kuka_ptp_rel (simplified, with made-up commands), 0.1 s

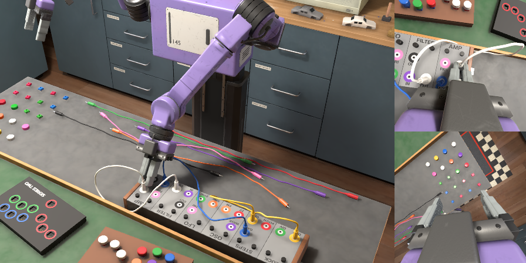R joints 66 117 137 127 66 102 -170, 354 -479 255, 39 -18 -90, -43 -90 0, 94. L joints 128 10 26 94 -87 -30 92, 636 134 68, 61 -2 -79, -3 -100 0, 10. Torso joints 727. Base. Camera 1394 691 972, -70 -36 -62, -46 89 0

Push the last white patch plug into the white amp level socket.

L: PTP_REL {A1 -0.01, A2 -0.07, A3 0.00, A4 -0.03, A5 -0.09, A6 -0.01, A7 0.15}
L: GRIP(0.0)
